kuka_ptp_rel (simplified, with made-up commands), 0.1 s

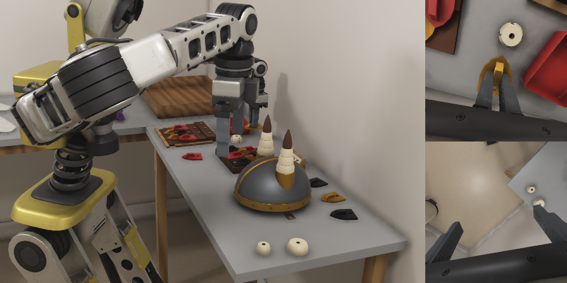R joints 121 40 -93 107 -63 98 -111, 379 -140 334, 0 0 -100, 0 100 0, 110. L joints 89 89 -111 52 104 -72 1, 279 707 69, 0 0 -100, -63 77 0, 11. Torso joints 395. Base. Camera 553 -944 651, -23 90 -37, 97 26 2

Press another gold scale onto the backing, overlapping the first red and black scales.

L: PTP_REL {A1 -0.09, A2 4.57, A3 1.45, A4 5.11, A5 -2.14, A6 -0.34, A7 0.22}
L: GRIP(0.0)
